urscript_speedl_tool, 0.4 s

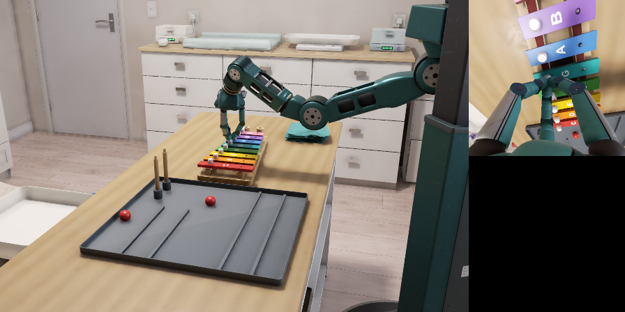R -16 499 1517, 0 100 -1, 50 -1 -86, 0, tips 0 -6 154, 7 4 152, -7 4 154. Base. Camera 1366, 0 35 93, 100 0 0

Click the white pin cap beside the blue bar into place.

speedl(in_tool([0.076, -0.066, -0.003, 0.00, 0.00, 0.00]), a=5)
rq_move(255)
set_thumb([0.000, 0.012, -0.006])
set_index([-0.013, -0.008, -0.011])
set_middle([0.016, -0.008, -0.012])
set_base([0.000, 0.000, 0.000])
